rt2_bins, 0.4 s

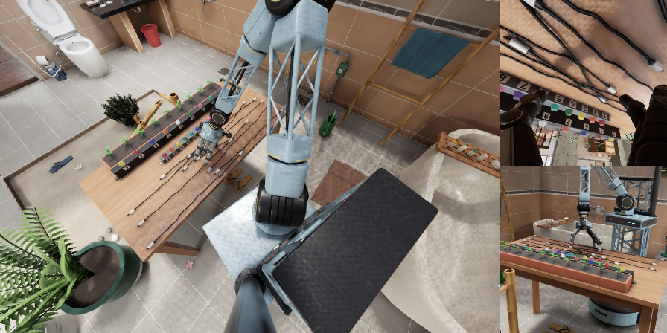R 604 7 77, 35 32 -88, -72 69 -4, 134, tips 0 -80 176, 30 122 160, 0 78 178, -30 122 160. Base. Camera -7 162 830, 39 -30 -87, -61 -79 0

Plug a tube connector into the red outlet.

0 139 99 145 66 137 180 76 128 135 128 128 128 128 128 117 128 128 128 128 128 128 128
